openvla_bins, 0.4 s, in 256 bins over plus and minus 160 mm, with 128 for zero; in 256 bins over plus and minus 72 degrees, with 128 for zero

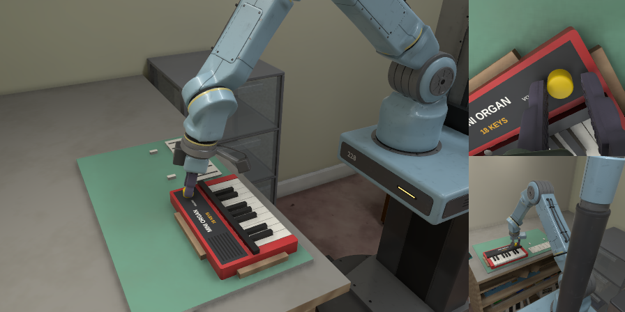R -90 66 809, -24 86 45, -11 -49 87, 27. Base. Camera 514, 0 -87 -49

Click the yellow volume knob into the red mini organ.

127 120 124 128 128 128 95 128 128 128
